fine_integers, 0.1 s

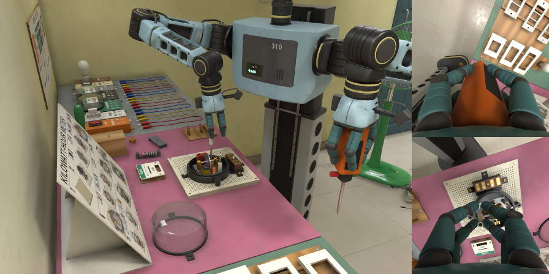R 308 -49 134, -9 8 -99, 69 73 -1, 3, tips 18 -10 131, 19 9 131, -19 11 131, -19 -11 131. L 432 393 258, 0 0 -100, 100 -9 0, 19, tips 19 17 130, 19 -18 130, -19 -17 130, -19 17 130. Base. Camera 1070 581 612, -67 -59 -45, -66 75 -1
30803,-4851,13352,-11198,-28107,-559,265,1847,-978,13106,1857,907,13091,-1857,1073,13136,-1857,-1072,13138,43177,39335,25799,23135,21228,56,1930,1894,1748,13030,1857,-1803,13020,-1857,-1691,13045,-1857,1675,13045,0,0,0

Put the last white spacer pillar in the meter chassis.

30774,-4873,12818,-11198,-28109,-561,282,1847,-911,13082,1857,928,13100,-1857,-1125,12034,-1857,1128,12037,43158,39349,25896,23135,21227,62,459,1746,-990,11594,2057,2498,9819,-1657,2509,9945,-1657,-2625,9945,1,7,3
